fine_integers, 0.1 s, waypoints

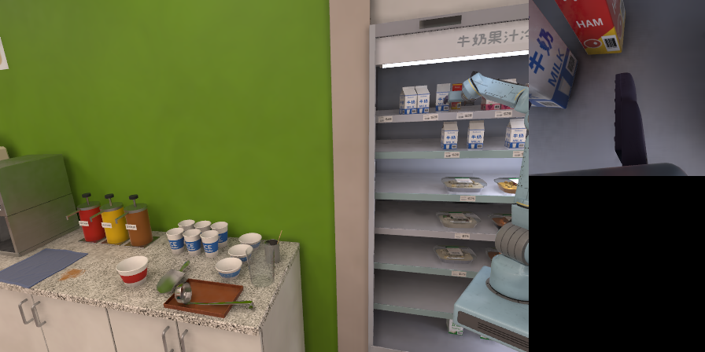R 391 -436 664, 46 -82 -35, -87 -49 -1, 72. Base. Camera -117 1254 777, 73 -64 -25, -67 -74 -8
39129,-43585,66382,18903,-11161,13211,7200,0,0,0

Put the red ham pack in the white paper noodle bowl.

40615,-41672,66343,18731,-11225,13297,7200,-24,-11,-4
